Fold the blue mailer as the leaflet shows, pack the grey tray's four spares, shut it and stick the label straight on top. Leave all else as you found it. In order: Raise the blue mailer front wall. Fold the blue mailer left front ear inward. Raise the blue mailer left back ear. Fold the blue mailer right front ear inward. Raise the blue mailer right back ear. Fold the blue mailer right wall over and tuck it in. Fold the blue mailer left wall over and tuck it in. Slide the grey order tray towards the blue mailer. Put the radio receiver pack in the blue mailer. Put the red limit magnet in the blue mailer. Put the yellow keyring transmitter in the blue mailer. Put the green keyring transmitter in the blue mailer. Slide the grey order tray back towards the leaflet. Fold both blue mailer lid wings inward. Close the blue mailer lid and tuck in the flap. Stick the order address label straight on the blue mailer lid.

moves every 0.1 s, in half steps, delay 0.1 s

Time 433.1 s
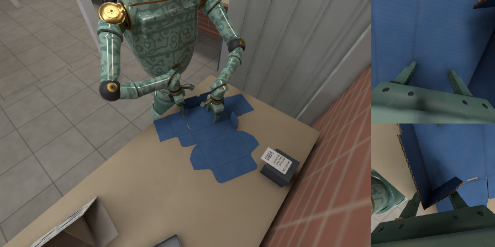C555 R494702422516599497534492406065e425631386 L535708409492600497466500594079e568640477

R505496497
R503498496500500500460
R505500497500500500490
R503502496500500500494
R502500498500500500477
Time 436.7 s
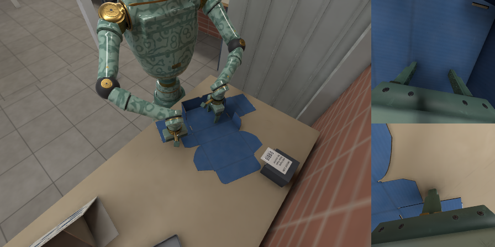C555 R487708367500600500407500462000e423625382 L536708409493600497466500594079e568640477

R515484496
R523492493500498500500
R519510495
R509520497
R500518500
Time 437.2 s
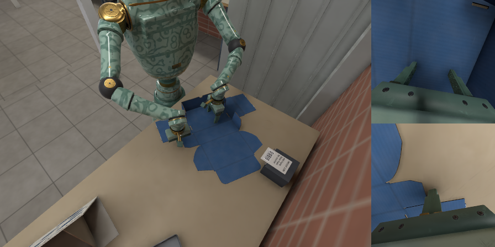C555 R491708366500600500408500462000e427625383 L536708409493600497466500594079e568640477

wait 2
R498504500
R500502500
R502502500
R506502503
R509502505
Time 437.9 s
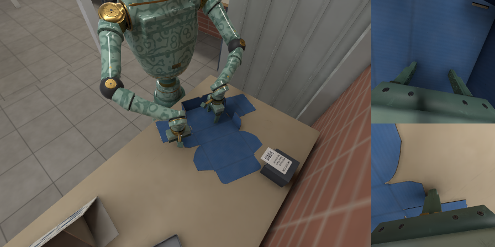C555 R491708366500600500408500462000e427626383 L536708409493600497466500594079e568640477

R511502506
R511502506
R511502506
R512502504
R510502503
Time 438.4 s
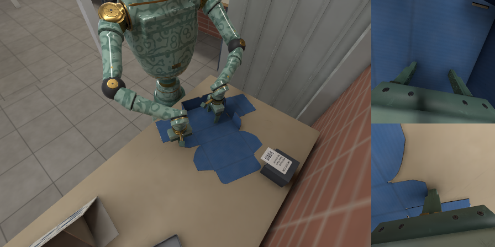C555 R493708367499600500408500462000e429626383 L536708409493600497466500594079e568640477

R510500503
R512496504
R515476506e501484492
R519456509e500472488
R527446512
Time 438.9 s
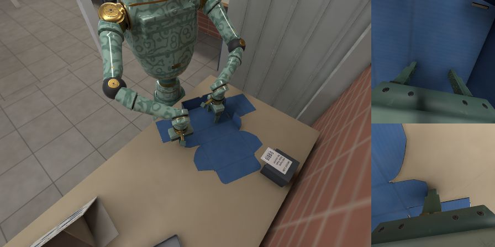C555 R494705367499600500408499462000e429623382 L536708409493600497465500594079e568640477

R532448513
R540456516
R548464519
R555480522
R561498525
